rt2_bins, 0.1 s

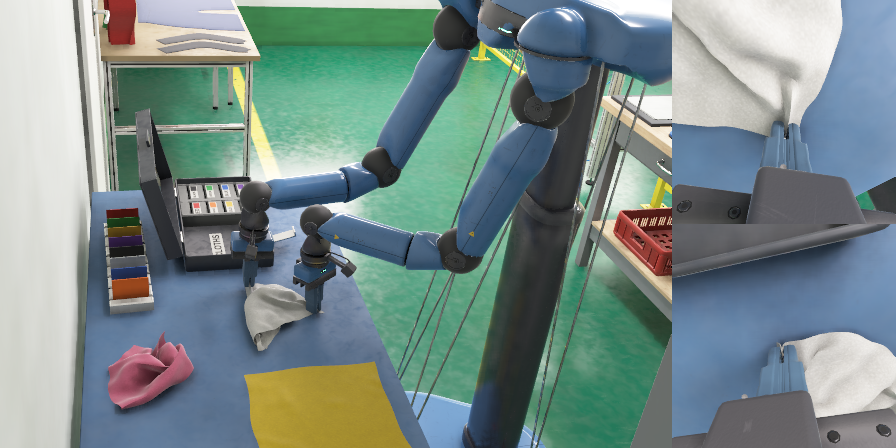R 556 -109 28, 5 0 -100, -100 0 -5, 2. L 419 -5 14, -3 4 -100, -81 -59 0, 2. Base. Camera 792 1448 1102, -23 -83 -50, -97 23 8

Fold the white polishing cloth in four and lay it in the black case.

0 127 128 133 130 127 125 246 128 131 133 129 126 129 255 128 128 128
